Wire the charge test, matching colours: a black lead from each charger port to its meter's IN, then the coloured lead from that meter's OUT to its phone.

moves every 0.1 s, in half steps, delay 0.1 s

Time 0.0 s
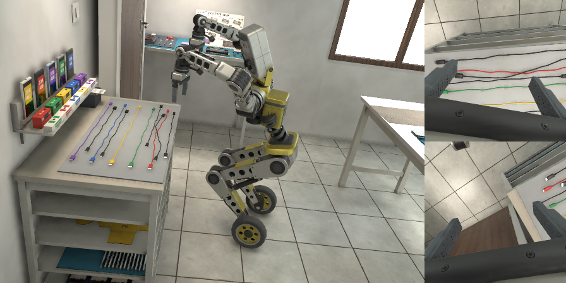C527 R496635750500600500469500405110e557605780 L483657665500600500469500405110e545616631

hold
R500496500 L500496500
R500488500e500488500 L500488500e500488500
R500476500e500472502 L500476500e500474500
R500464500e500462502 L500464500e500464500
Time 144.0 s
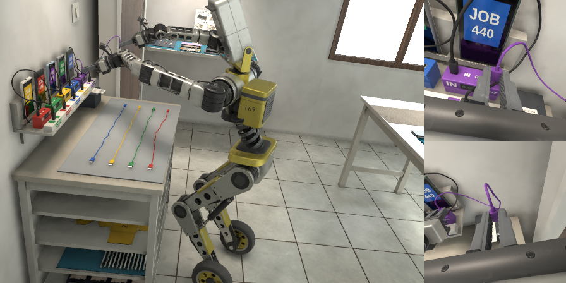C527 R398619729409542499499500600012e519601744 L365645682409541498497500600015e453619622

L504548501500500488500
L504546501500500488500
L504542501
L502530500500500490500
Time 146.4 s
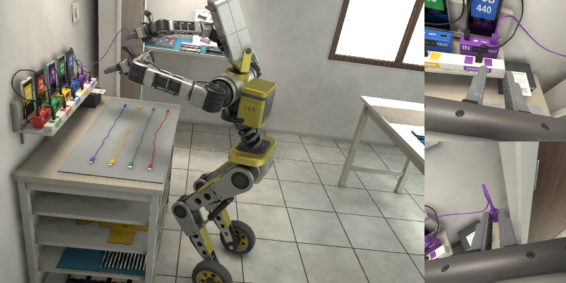C527 R409608732420542543547500588012e519589738 L394641679410542513515500599026e446612602

R521480503500526500500 L515508410500520500500
R514486502500518500500 L507508401500520498500e508498367
R506494501500510500500 L505510400500520498500e520504369
L507508401500520500500e533512371
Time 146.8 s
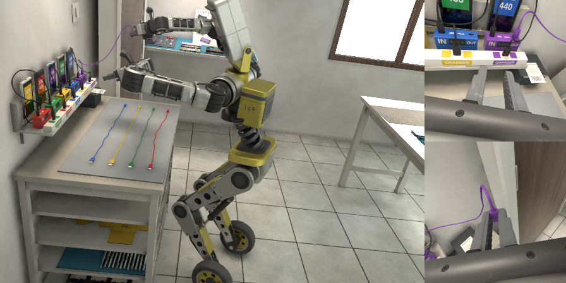C527 R413604732429542557562500578012e517584732 L398643656414543528531500595026e447612569

R500500500 L507508399500520500500e547516370
L506508402500520500500e559516380
L506508406500518500500
L505508422500514500500
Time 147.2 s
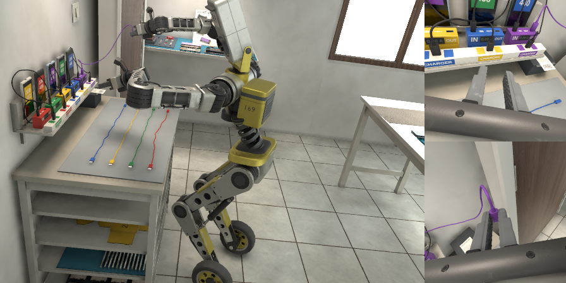C527 R413604732429542557563500578012e517584732 L400644634419542541545500589026e459616541

L503504445500510500500
L501502469500506500500
hold
L500500498
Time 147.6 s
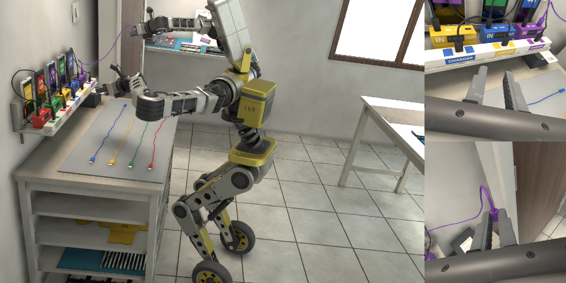C527 R413604732429542557563500578012e517584732 L400645626421542545550499587026e466618533

hold
hold
B500500503
B500500512
B500500524
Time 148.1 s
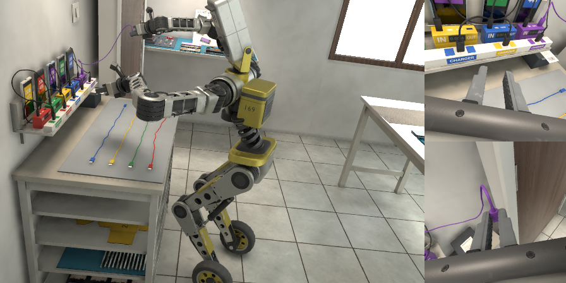C527 R412604730428542556561500579012e516584731 L400645624421542544548500588026e468618532

R500500498 L500502498 B500500536
R499500496 L499502496 B500500547
B500500556
B500500564
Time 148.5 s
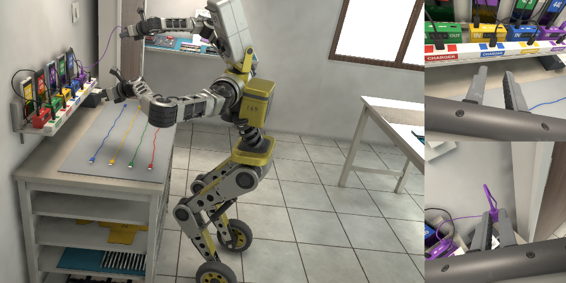C527 R401604713422542547552500585012e507584728 L402645606416542534538500593026e478618524

R498500498 B500500570
B500500574
L500500498 B500500575
B500500574
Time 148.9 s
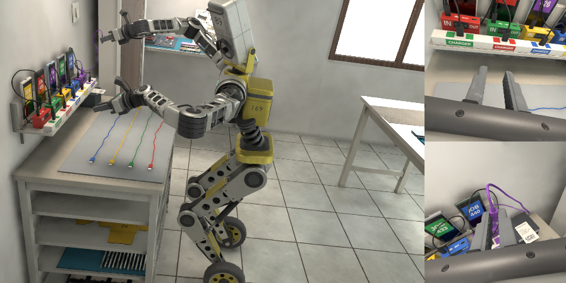C527 R386604673413542527529500596012e483584711 L413645570410542513514499599026e510618508

B500500571
B500500567
B500500560
B500500551
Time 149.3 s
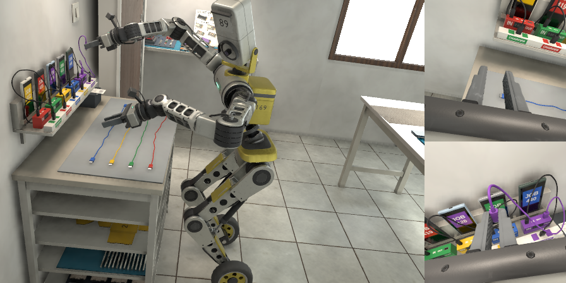C527 R381604638409542508509500600012e468584695 L429645542410542494493499600026e536618502

R500500502 B500500541
R501500504 L498500502 B500500530
B500500517
R499500504 L499500504
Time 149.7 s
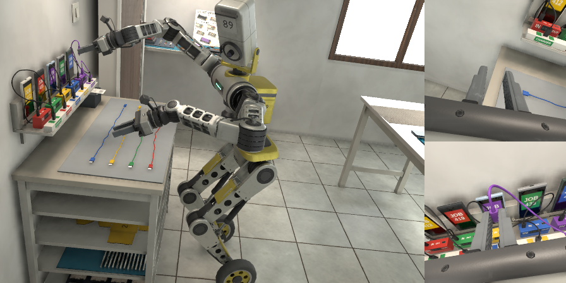C527 R381604622409542500500500600012e463584688 L438645531410542486484499599026e547618501

L498500502
hold
hold
R498500500
R486500500
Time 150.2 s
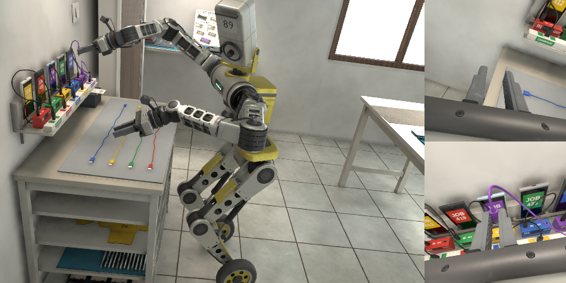C527 R381604622409542499499500600012e462584688 L438645532411542485483499599026e548618501

R467500499
R443500498
R421500499
R411500501
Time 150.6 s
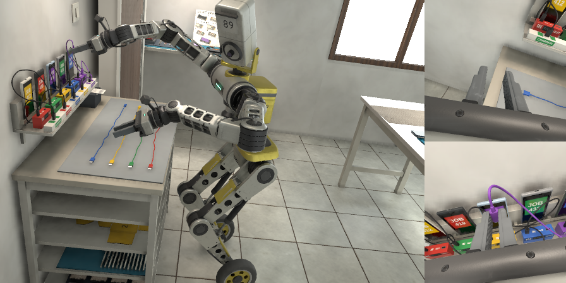C527 R372604622409542500499500600012e460588682 L438645532411542485483500599026e548618501

R415500500500500500500
R435500499
R459498499
R480498501
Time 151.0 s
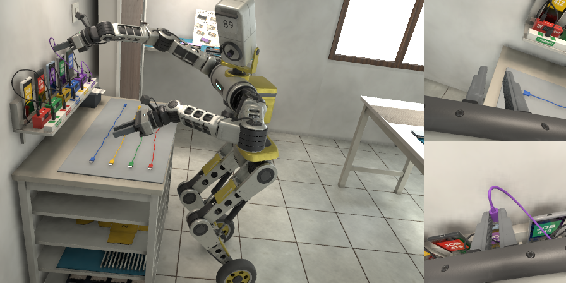C527 R355604622410543500500500600012e458595669 L438645531411542485483499599026e548618501

hold
hold
hold
R501508492
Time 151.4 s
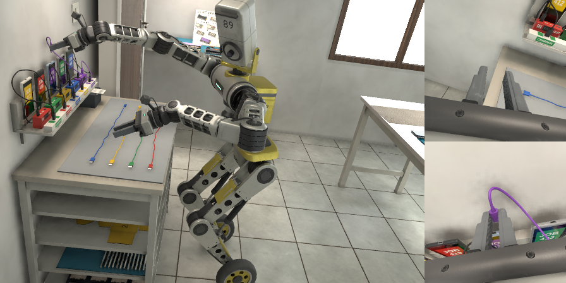C527 R354604622409542500499500600012e458596668 L438645532411542485483499599026e548618501

R499520484
R499530480
R499530484
R500526490
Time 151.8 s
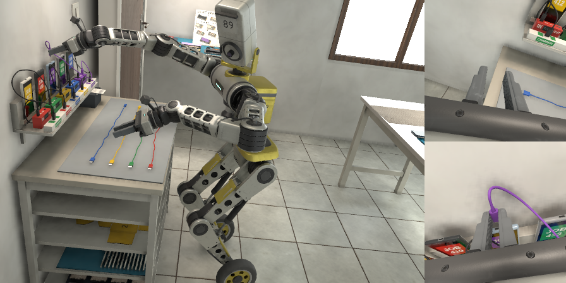C527 R354610619409542500500500600012e457598666 L438645531411542485483499599026e548618501

R499522496
R500518500
R500516502
R500518502
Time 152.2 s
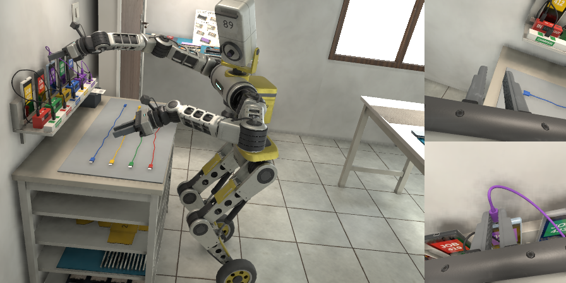C527 R354614618409542499499500600012e456599667 L438645531411542485483499599026e548618501

R502522502500502498500
R502532502501502494500
R502542500
R502546500500500490500
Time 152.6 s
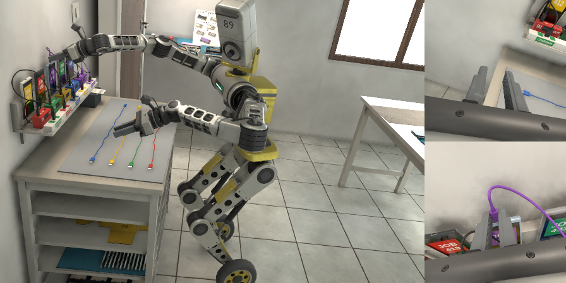C527 R354615619408540500500500600012e456600668 L438645531410542485483499599026e548618501

R502546500500500488500
hold
R502540498
R502528498500500490500
R500516498501500492500
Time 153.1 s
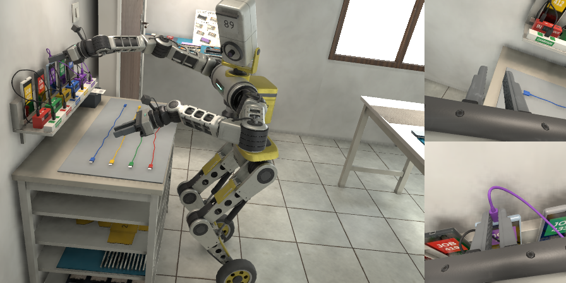C527 R354615619408540500500500600012e456600668 L438645531410542485483499599026e548618501

R500506498501500494500
R500500498
R500498500500500498500
hold
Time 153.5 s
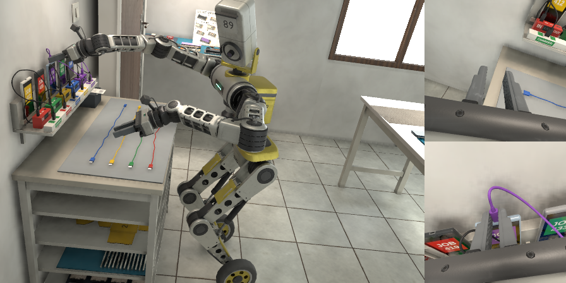C527 R354615619409542500500500600012e456600667 L438645532411542485483499599026e548618501

hold
hold
R502498498500500502511
hold
hold
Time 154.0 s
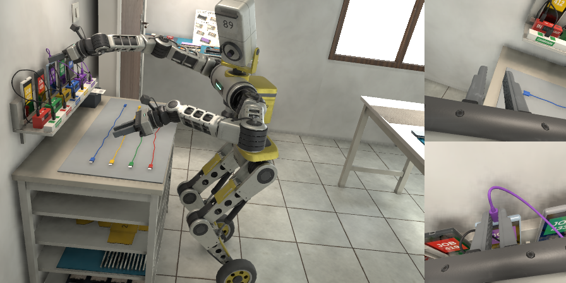C527 R354615619409542500500500600020e456600667 L438645532411542485483500599026e548618501

hold
hold
R508496501 L502504502497502496500
R520492501 L503508506495506493500
R537484504502498498500 L506514511492512487500
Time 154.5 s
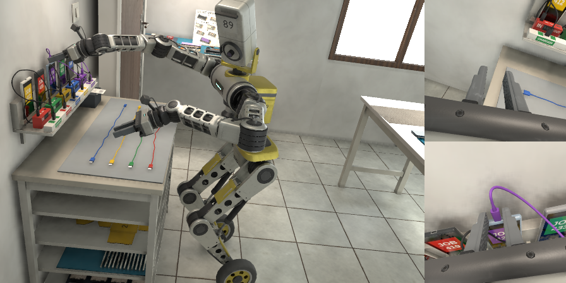C527 R355614618409542500500500600023e456598670 L438646532411544486485501599026e548618501

R552480505505494495500 L510520512487516482500
R561484512510488490500e511458555 L513522514484518480500
R565492521516484485500 L511524516484518478500
R565500536521482482500 L511524516484520478500
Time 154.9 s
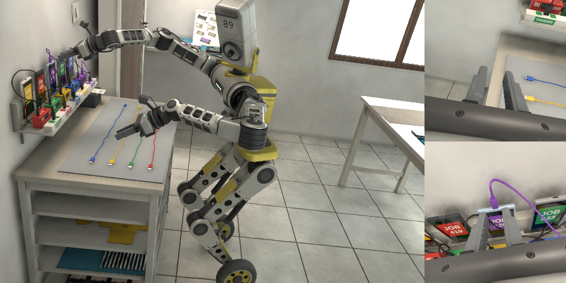C527 R365611620411545497495496600023e458592678 L440649534415552491496510599026e548617501

R564504544523478480500 L511524514484520478500
R565506548523478478500 L512524512484518478500
R565508548523478478500 L513524514484518478500
R563516546523478480500 L513524516484520478500
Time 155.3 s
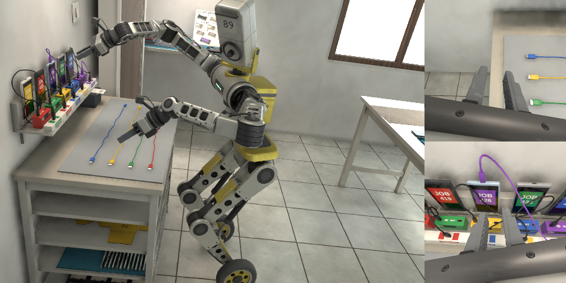C527 R381612630420559492476480595023e462586698 L443655538426567496515523596026e544615502

R559524547523478480500 L513524514484520478500
R550536546523478478500 L512524512484518478500
R542550546523476478500 L514524512484518478500
R538558546523476480500e511512543 L515522514484520478500e475482508
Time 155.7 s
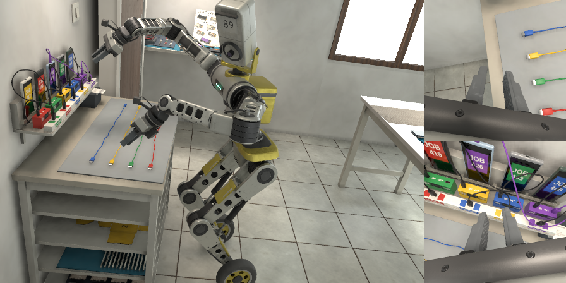C527 R392616639430571491459470586023e465587707 L446660541436576497531530590026e541613503

R538560546523478480500 L512522512484518478500
R538558546523480480500 L512522512484518478500
R538560546523478480500 L514524512484518476500
R538560546521478480500 L514522512484520476500
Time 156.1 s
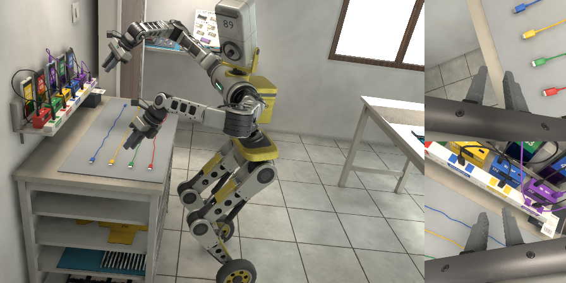C527 R402631650444583494438464570023e468591718 L449666544451587495552533579026e534609505

R539560548521478480500 L514522512484520478500
R539558548523478480500 L514522512484518478500
R539558548523478480500 L514522512484518478500
R536556547523478480500 L514522512484518478500
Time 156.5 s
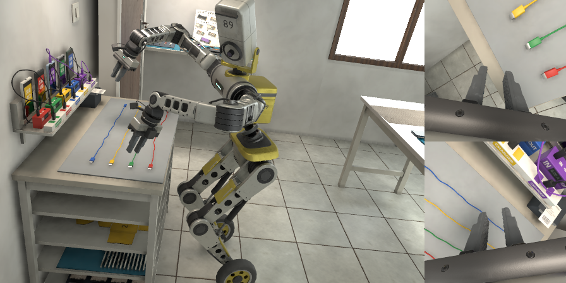C527 R411644661458591500422464551023e470596724 L452670547465593491568532566026e526607508

R536556547523480480500e509512519 L514522510484518478500
R539558548523480480500e509512517 L512522508484520478500
R539556548523478480500e507518519 L512522508484520478500
R537556550523478480500e507518519 L509522507484518478500
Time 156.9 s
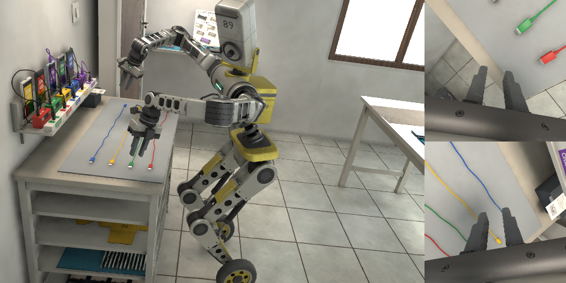C527 R419657672471595510410469531023e472600728 L455675549479596483582527551026e519606513

R537556549521478480500e507516515 L509524503484518478500
R539556548521478480500 L508524501484520478500
R537556549523478482500 L508524501484520478500
R534556547523478482500e500528510 L506524501484518478500
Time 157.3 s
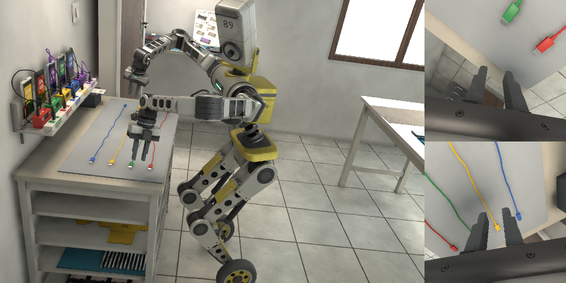C527 R428669682483596523403480510023e473604732 L457680549492596473592517535026e511606518

R532556545523478480500e497532509 L506524501484518478500e463498531
R531558541521480480500 L507522503486518480500
R526556536519482482500 L506520501487516482500
R521542527516486487500e494526501 L504516499489512486500
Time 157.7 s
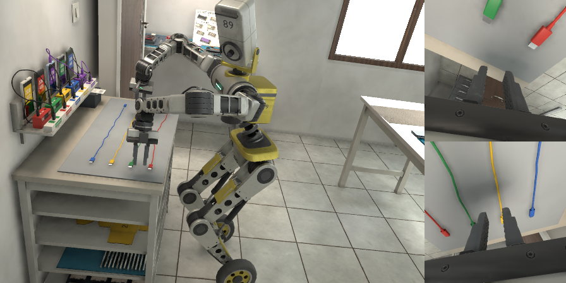C527 R435682692492593536400494492023e472610733 L458685550503593463598505521026e503606524

R513526516509490492500e499522504 L502508500492508491500
R505512507504496497500e501512504 L502504502497504496500
Re500504502
R500500500
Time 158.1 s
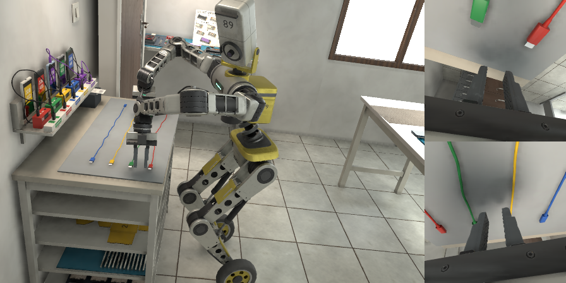C527 R437687695494591542401500486023e471613733 L459687550507591458599500515026e501607526

R500500500500500500500 L500500500500500500500
B500500499
B500500488
B500500471
R500500502 L498498502 B500500457
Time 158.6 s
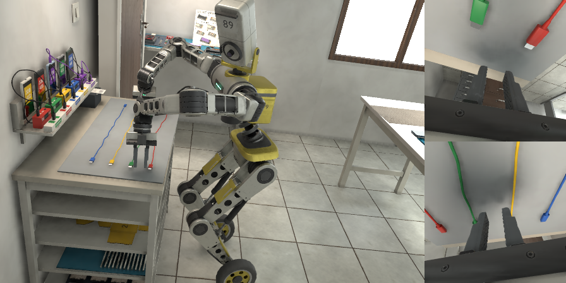C527 R439687698495591542401500488023e476613736 L457687552506591458599500513026e497607528

B500500452
L498500500 B500500458
R500500500 B500500473
hold
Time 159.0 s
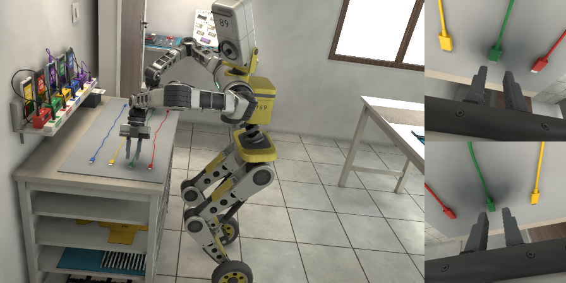C527 R448687713500591542400500502023e489613745 L447687565500591458600500500026e485607536

R500500498 L502500498
hold
hold
L500500500
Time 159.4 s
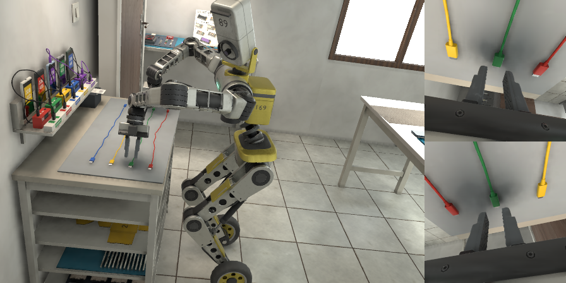C527 R449687713501591542400500502023e489613745 L447687566500591458600500499026e485607535

hold
hold
R500508500 L502508500
R498518500 L502518500
R498526500500498500500 L502526500
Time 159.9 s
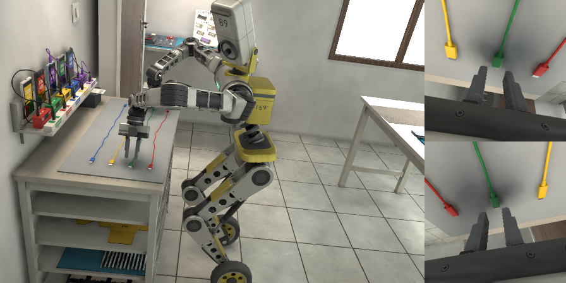C527 R449689713501591542400500502023e488614745 L447689566500591458600500499026e485608536

R498528500 L502528500500498500500
R498524500 L502524500
R500518500 L500518500
R500510500 L500510500
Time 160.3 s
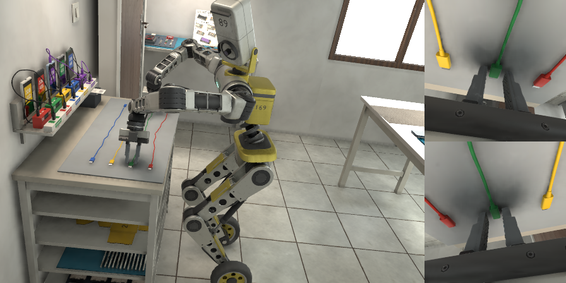C527 R448694713500591542400500501023e487616744 L447694566500591458600500500026e484610536

R500506500 L500506500
hold
hold
R500504500500500500478 L500502500500500500474
hold
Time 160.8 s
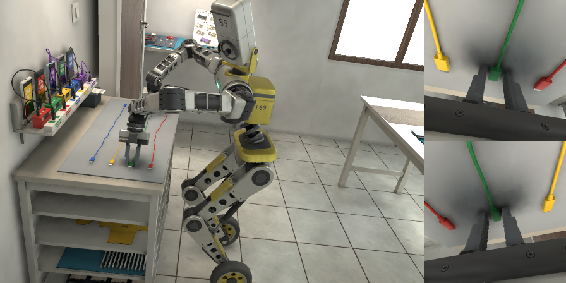C527 R448695713500591542400500501023e487616744 L447695566500591458600500500026e483611536

hold
hold
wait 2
R500494498 L499492504500500502500
R499482492498502502500 L497480507503498504500
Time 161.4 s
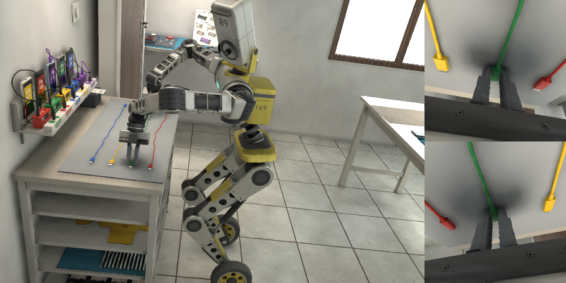C527 R449695713501591542400500501011e487616744 L448695566500591458600500500015e483611536

R493460485493506507500 L494464513507492507500
R488446478490510510500 L491452518512488512500
R478438467484516515500 L479448520517484517500
R466434457481518518500 L467452520519480519500
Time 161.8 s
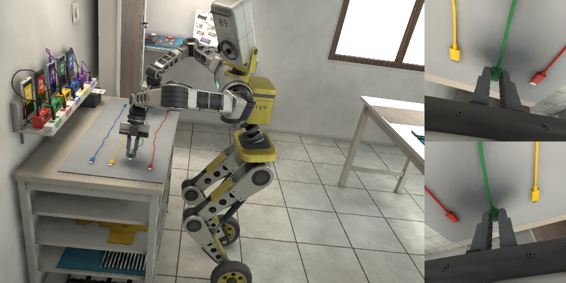C527 R447685709497593537400494507011e489614745 L446686569496593464600507507015e485608534

R458432454479520520500e496472490 L459454521521478519500
R453432453479522522500 L455454522522478521500
R453432453479522522500 L455454522520480521500
R453434451479520522500 L455456522520480521500
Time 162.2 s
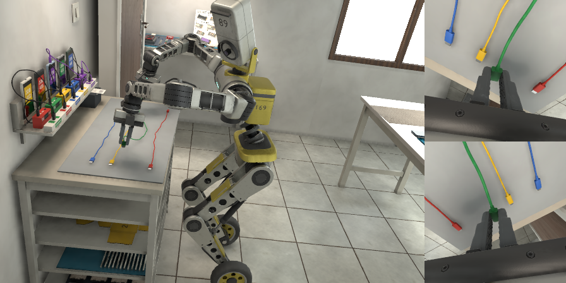C527 R436668698486597522406480527011e488607743 L435675574485597479594521527015e488604532

R451432452479520522500 L453456522522480523500
R451430454479520522500 L453454520522480523500e506486499
R453432453479520520500 L453452520520480521500
R453432453479520522500 L455452522520480521500
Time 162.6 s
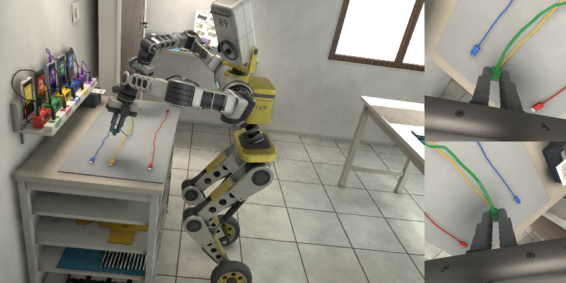C527 R425653687473596509416471545011e485603739 L425664579471595491584530546015e490602531

R451430454479520522500 L453454522522478521500
R451430454479520522500 L453452520522478521500
R451430454479522522500e487472474 L455452520520480521500
R452430455479522522500e489470471 L455452520520480521500
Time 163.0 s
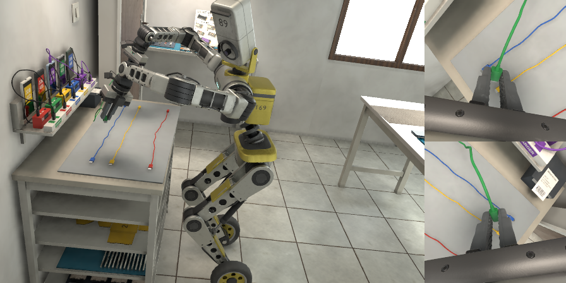C527 R416639678460592501428467561011e482600735 L416655583459591499572533562015e489601532

R452428455479520522500 L455452520522480521500
R452428455479520522500 L453452520522480523500
R453428453477520522500 L453452520520480523500
R452428455477520522500 L454450518520478521500
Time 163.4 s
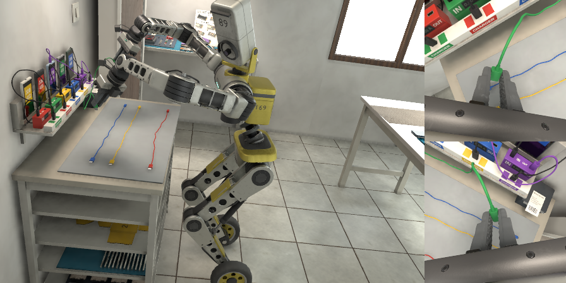C527 R405623668445584495444468577011e479594727 L405644587444583506555532577015e489599534

R452430457479520522500 L454450518522478521500
R450432458479520522500 L452454518522480521500
R441444461479522522500 L448462515520480521500
R430462469479522522500 L445472511520480523500
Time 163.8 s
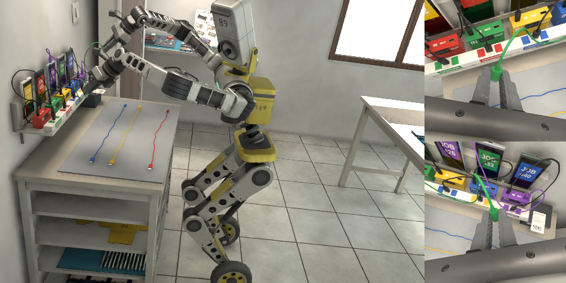C527 R392607657430571492465475590011e475589715 L393633592429570508535525590015e486598539

R419480477479520522500 L439484508520480523500e484504525
R411492481480520524500 L434494507522480521500
R406500486480520524500 L434496507522480521500
R406500486479520522500 L434500505520478521500
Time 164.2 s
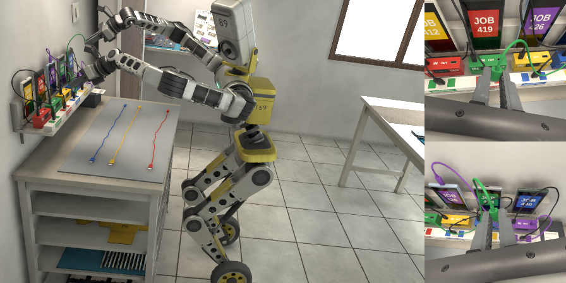C527 R373604653418557494483486598011e469592704 L379631593418557506516514598015e481601545

R411498487481520521500 L436500505520480521500
R417498488483520521500 L442500504519482519500
R437500490487514516500 L458498501515486514500
R461502495491508510500 L474498500508490509500
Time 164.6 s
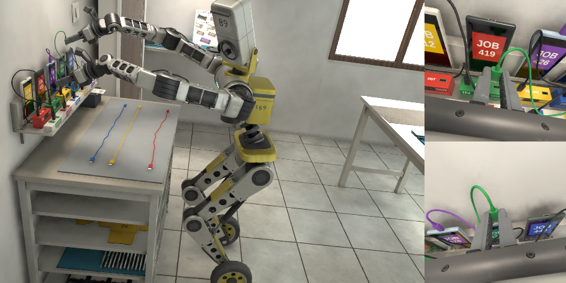C527 R357604650411546499497497600011e465596692 L368631594411545501503502600015e477606552

R482500499495504505500 L488498502503496506500
R496500499498502502500 L496500501
R500500500
hold
